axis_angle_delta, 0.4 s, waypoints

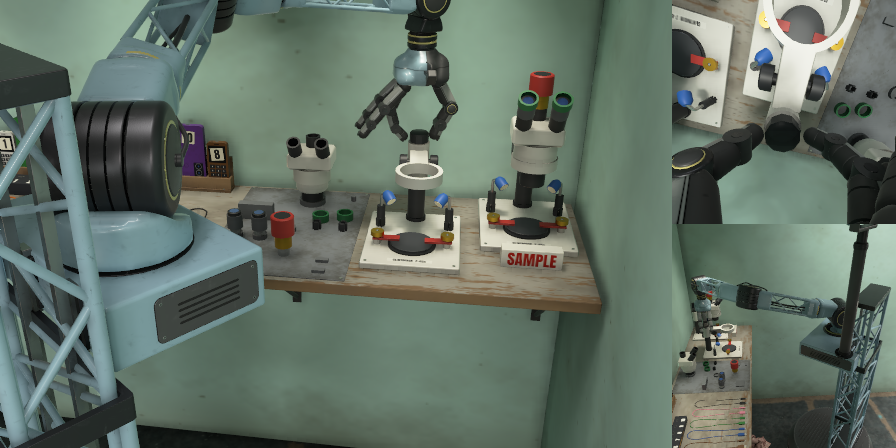R 868 235 217, 0 0 -100, -77 64 0, 45, tips 0 -35 175, 30 121 160, 0 33 178, -30 121 160. Base. Camera -305 -753 717, 62 66 -43, 73 -69 -1

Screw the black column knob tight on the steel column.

position: 0.0 -0.1 0.0; rotation: 0.00 0.00 1.00 39.7; gripper: 4.5; thumb: 0.0 0.1 0.0; index: 0.0 0.3 -0.3; middle: 0.0 0.0 0.0; ring: 0.0 0.3 -0.2
base: 0.0 0.0 0.0
